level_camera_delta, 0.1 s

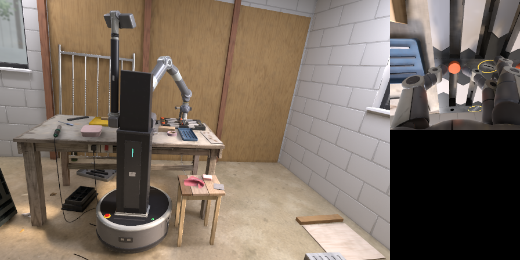R -56 534 2092, -1 100 6, -18 -7 98, 34, tips 0 -30 176, 30 95 176, 0 27 178, -30 104 173. Base. Camera 600, 3 28 96, 99 -11 0

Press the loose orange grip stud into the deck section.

R497490512493500498502t500499500i500518490m500501500r500512492 B500500500
